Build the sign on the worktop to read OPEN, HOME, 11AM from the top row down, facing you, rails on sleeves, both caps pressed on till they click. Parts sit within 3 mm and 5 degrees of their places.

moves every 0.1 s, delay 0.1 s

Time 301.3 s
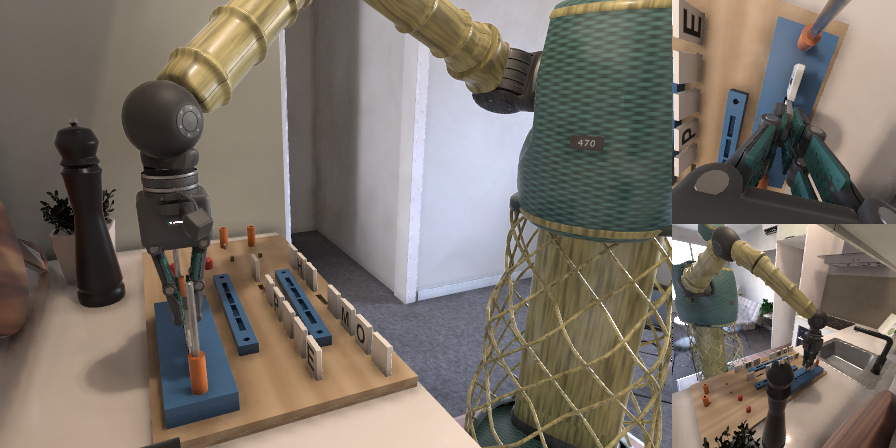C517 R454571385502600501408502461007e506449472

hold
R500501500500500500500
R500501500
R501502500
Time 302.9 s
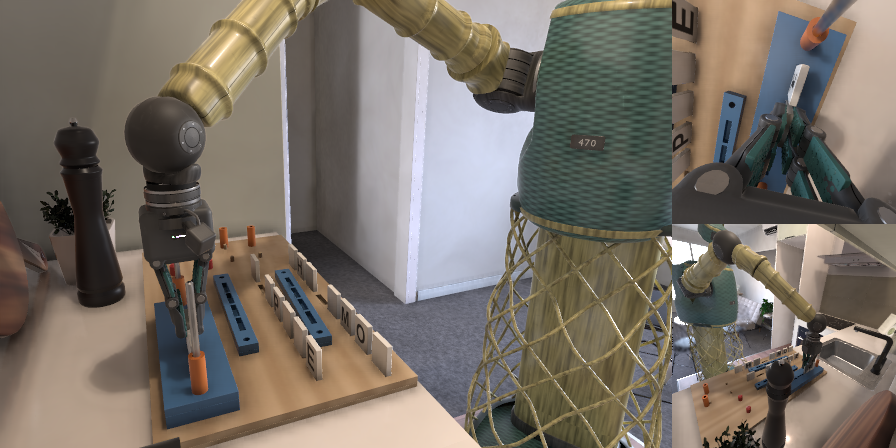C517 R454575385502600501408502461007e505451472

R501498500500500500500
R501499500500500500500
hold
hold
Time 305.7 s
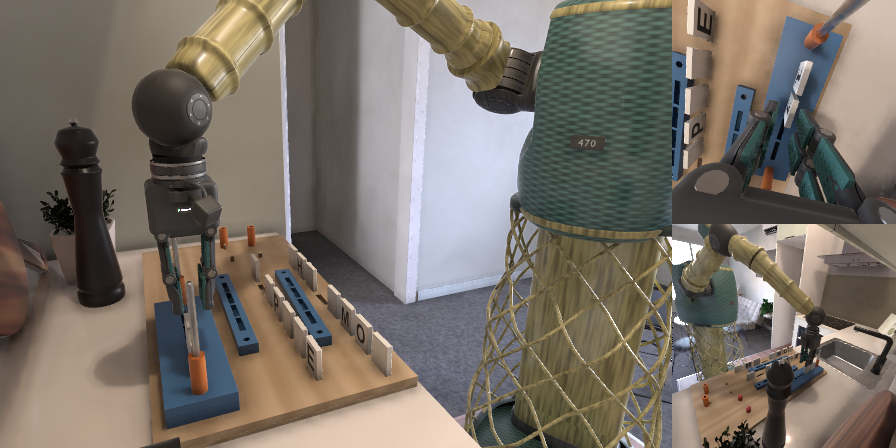C517 R456566391500600501408501461023e507439479

R520500548
R521502550
R522508551
R522516551
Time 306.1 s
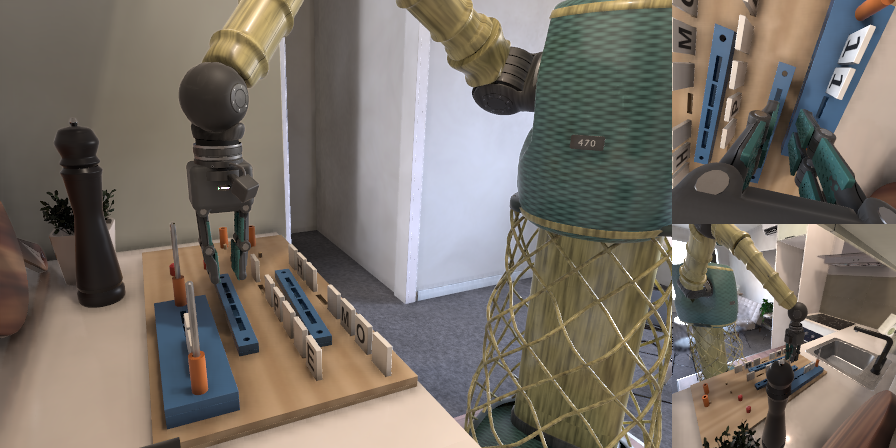C517 R465566411500600500408500461023e509426492

R520522546
R517524539e495496516
R511519527e494500511
R506511514e497501504
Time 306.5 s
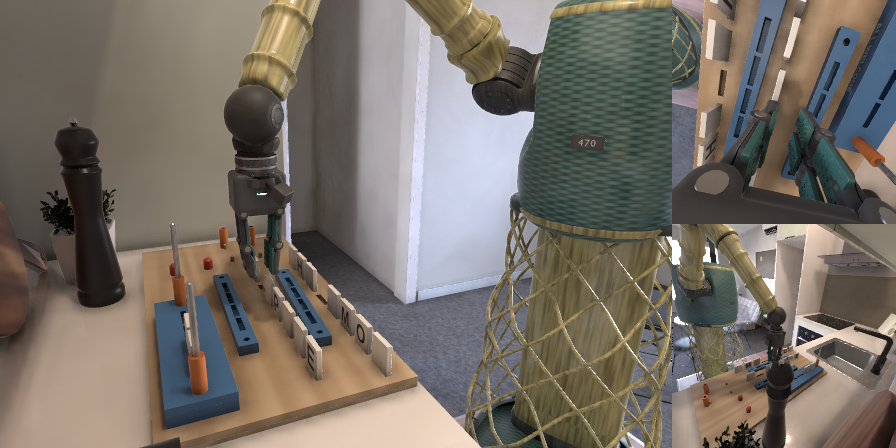C517 R473574429501600500408501461023e507423499

R503505505e500501500
Re500501500
hold
hold
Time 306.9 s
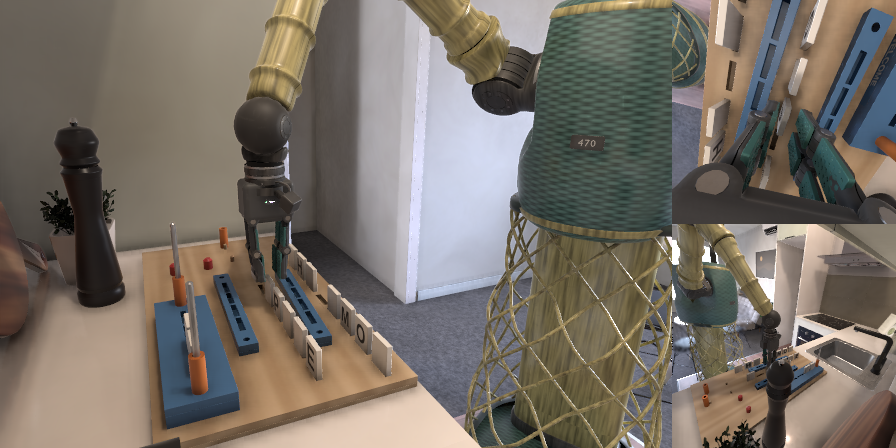C517 R474576432501600501408501461023e507424499

R500504500
R500509500500500499500
R500512500
R500513500
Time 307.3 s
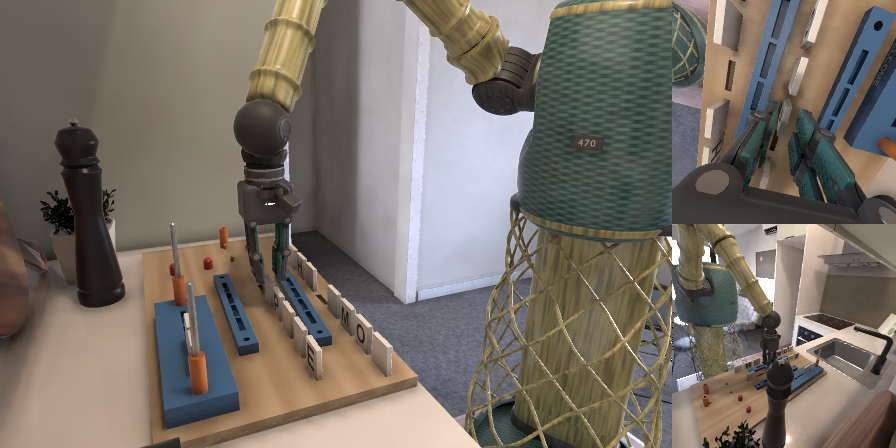C517 R474578432502600501408502461023e506426498

R501511500
R501507499
hold
R500501500
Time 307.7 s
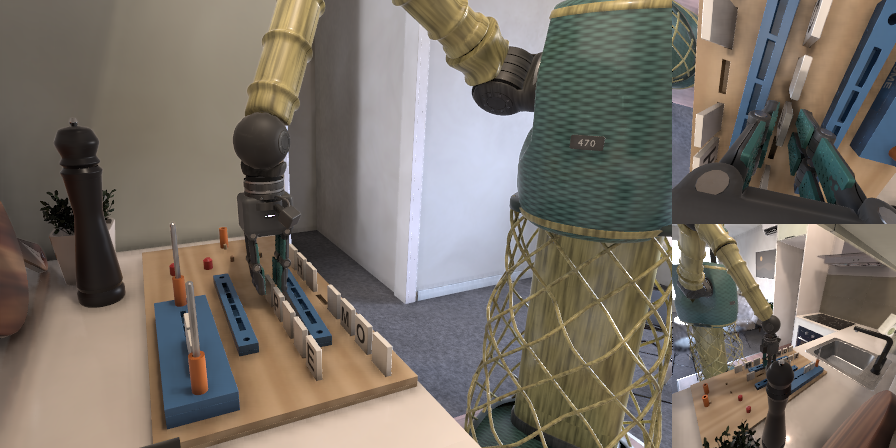C517 R474582432502600501408502461023e505428496

R500501501500500500477
hold
hold
hold
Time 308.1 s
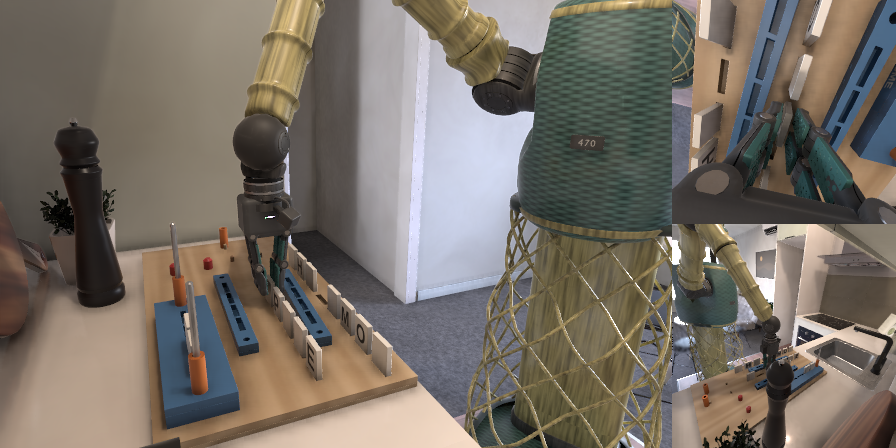C517 R474582432502600501408502461007e505428497

hold
hold
R501498499
R501493499
R501484500
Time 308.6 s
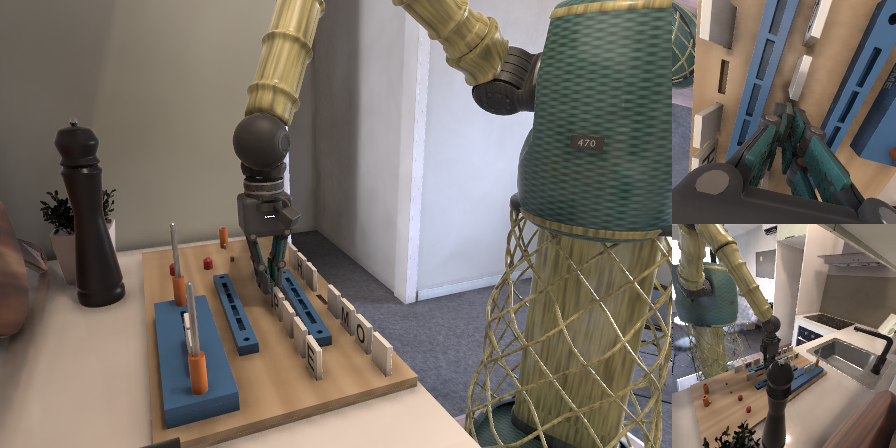C517 R474581432502600501408502461007e505427497

R500475499
R497468494
R493467487
R487474474
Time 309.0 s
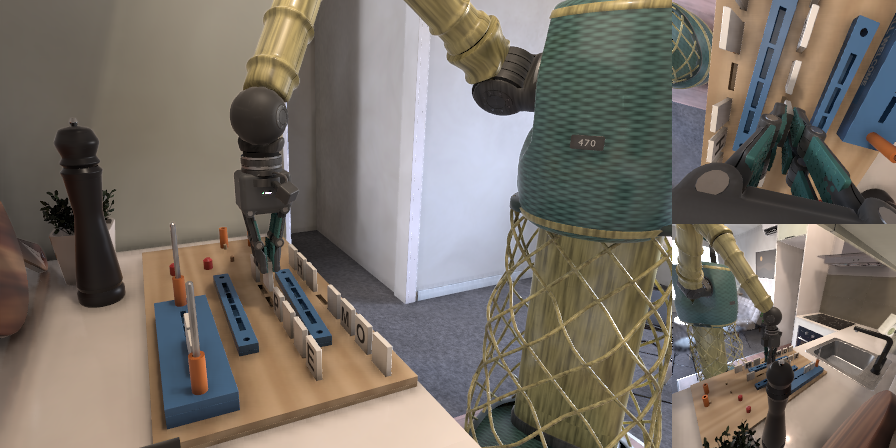C517 R472569429502600501408502461007e508421501

R483484462
R478493454
R475499451
R471503454499500501500
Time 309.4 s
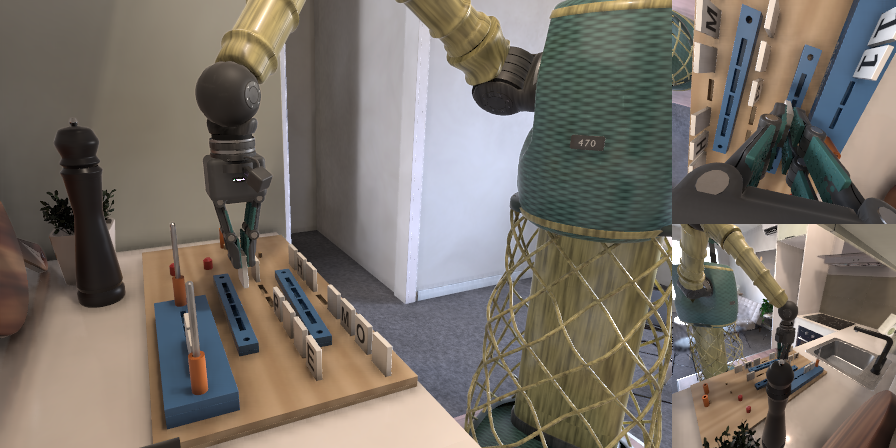C517 R463564411502600502408503461007e507429491

R468506460
R471511469
R478516478
R487515487
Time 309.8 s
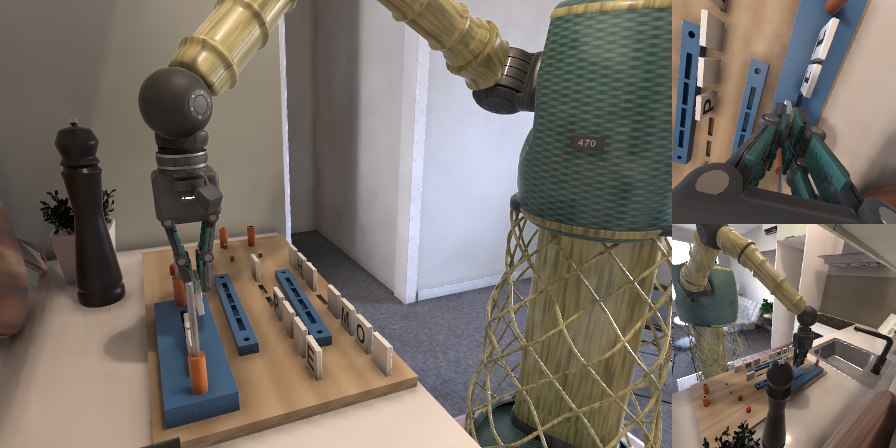C517 R451569397502600501408502461007e503443481

R495510495
hold
R501501501
hold
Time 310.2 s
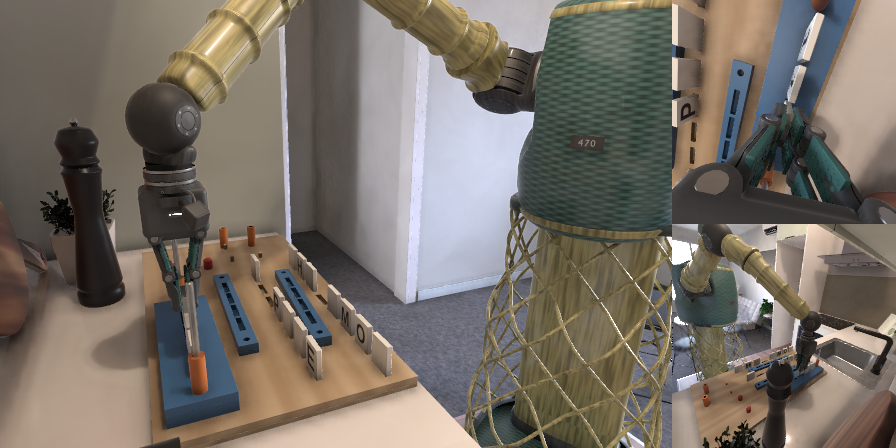C517 R450571396501600501408501461007e503445480

R500501500
R500501500
R500502500500500501500
R500504500
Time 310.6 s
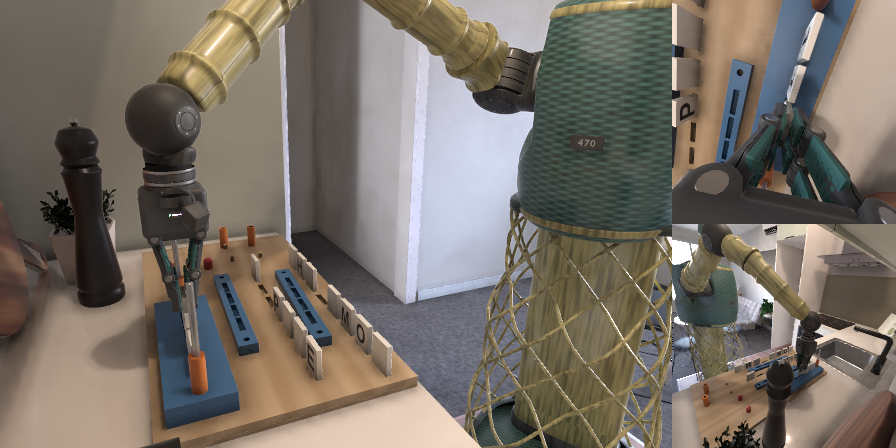C517 R449572396501600501408501461007e503445479

R501505500500500501500
R501505500
R501505500
R500504500
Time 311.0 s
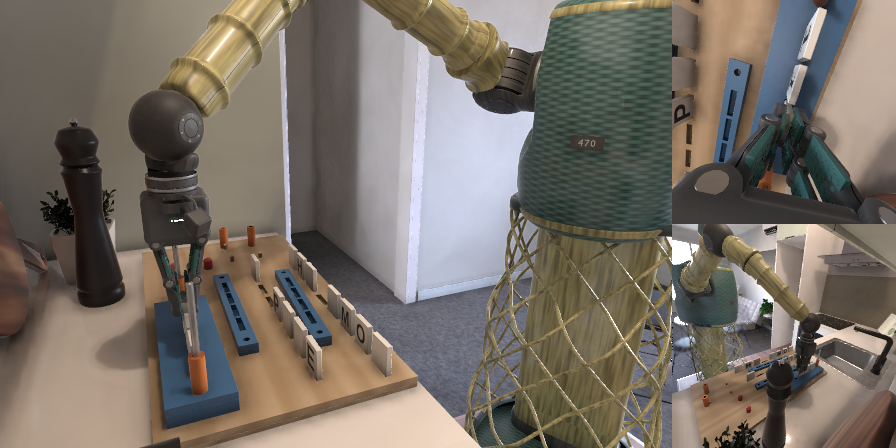C517 R450574396500600501408500461007e503446479

R500504500
R501504500
R501505500
R500504499
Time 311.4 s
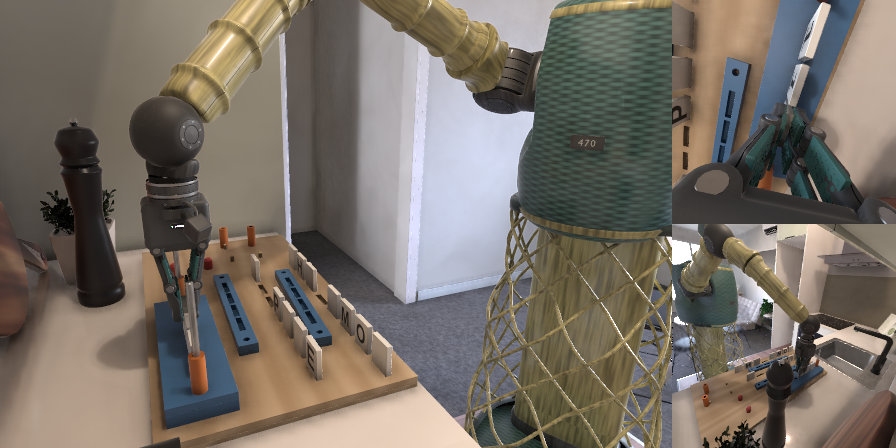C517 R450576396500600501408500461007e502447478

R500503499
hold
hold
R500500500500500500516
hold
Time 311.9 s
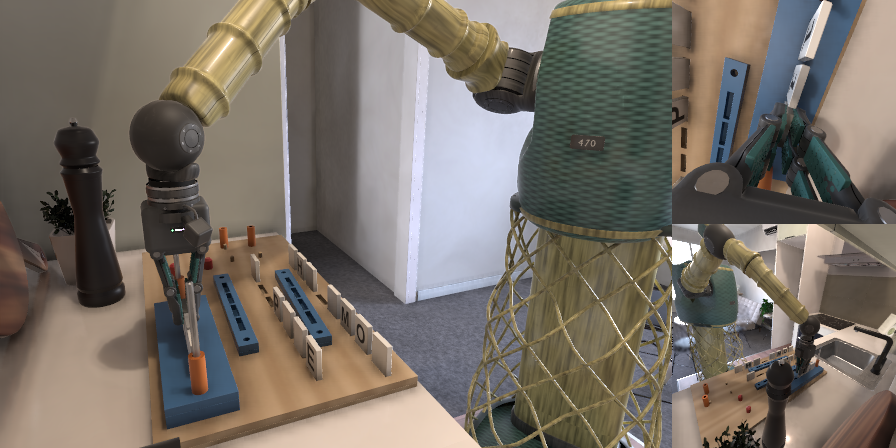C517 R449576396500600501408500461007e502448478

hold
hold
hold
R501497500
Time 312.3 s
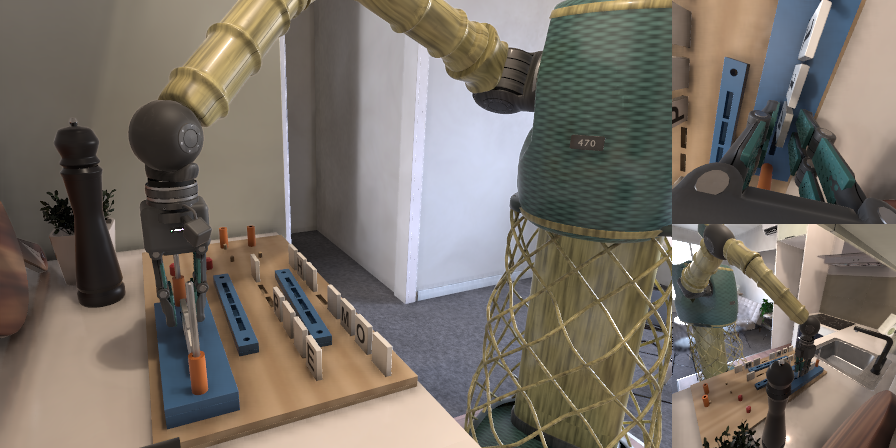C517 R449576396500600501408500461023e502448478

R501491500
R502482500
R506475501
R518477504
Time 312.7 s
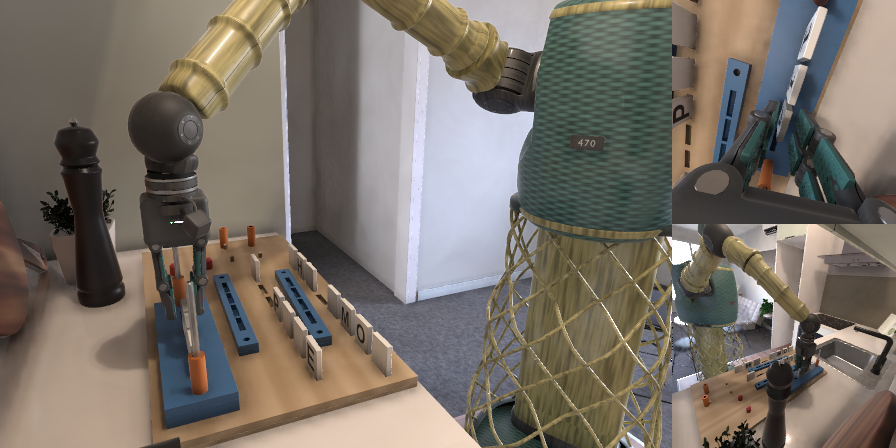C517 R450571396500600501408500461023e504443480

R530483506
R544491509
R554497511
R559500512
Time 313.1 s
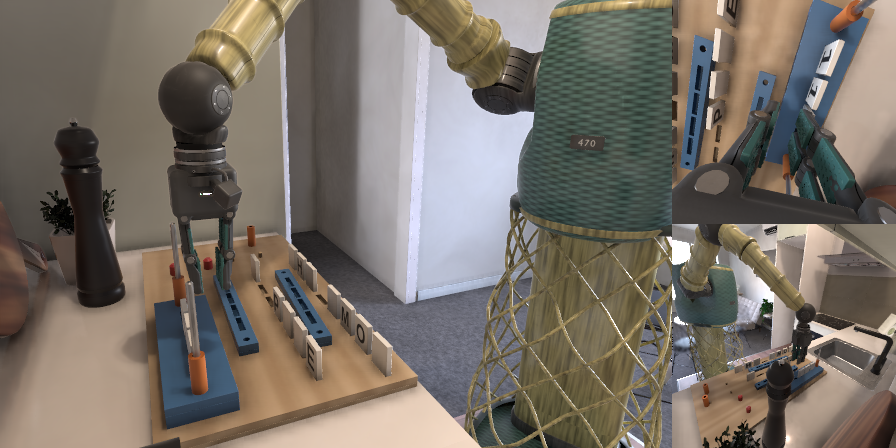C517 R465565399500600500408500461023e511430482

R559502513
R560508512
R559515512e518485494
R553522511500500498500e515493489
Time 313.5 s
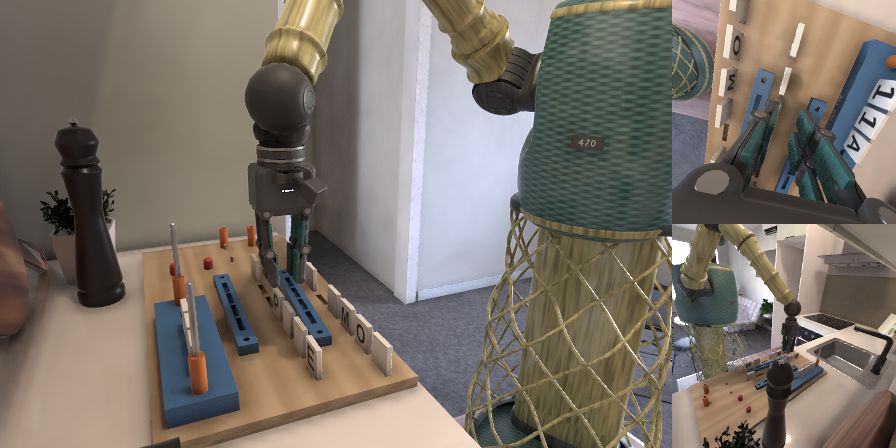C517 R490567404499600500408500461023e521420481

R544525509e513498485
R529520506e509502487
R516512502e504502493
R506505501e500502498
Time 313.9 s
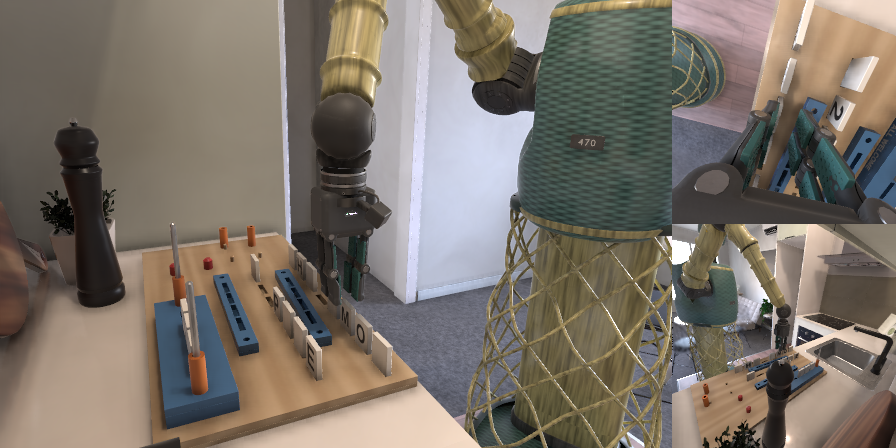C517 R506575408501600500408501461023e526419475

Re499501500
hold
hold
R500504500
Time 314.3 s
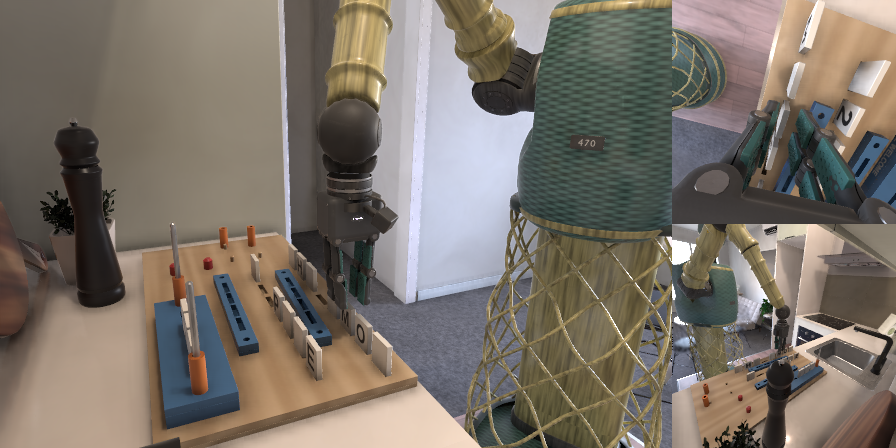C517 R507576408501600500408501461023e526419475

R500509501
R500513501
R500513500
R500511499
